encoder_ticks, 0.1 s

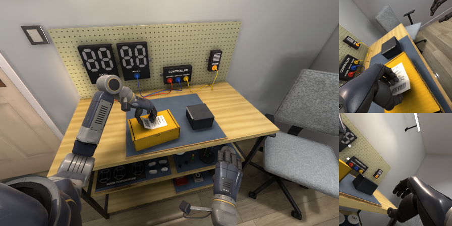R joints 52 40 -133 119 -67 -90 90, 431 -69 92, 85 -2 -53, 53 -1 85, 39, tips 15 20 125, 21 74 125, 4 74 125, -13 74 122, -28 76 109. L joints 45 54 -37 86 62 -99 -32, 529 264 107, -3 0 -100, -69 73 2, 31, tips 15 -22 124, 21 -69 125, 4 -67 125, -12 -68 121, -28 -68 109. Torso joints 491. Base. Head 17 41. Camera 114 26 560, 72 23 -65, 30 -95 0
2638,2502,538,3404,1284,1027,3075,39,15,20,125,21,74,125,4,74,125,-13,74,122,-28,76,109,2558,2664,1632,3028,2751,921,1679,31,15,-22,124,21,-69,125,4,-67,125,-12,-68,121,-28,-68,109,491,0,0,2048,2245,2510

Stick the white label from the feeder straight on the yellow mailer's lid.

2638,2502,537,3405,1284,1027,3076,39,15,20,125,21,74,126,4,74,126,-13,74,122,-27,76,109,2521,2712,1596,2993,2718,882,1714,33,15,-20,123,21,-68,126,4,-68,125,-12,-69,122,-28,-70,109,491,0,0,2048,2245,2510
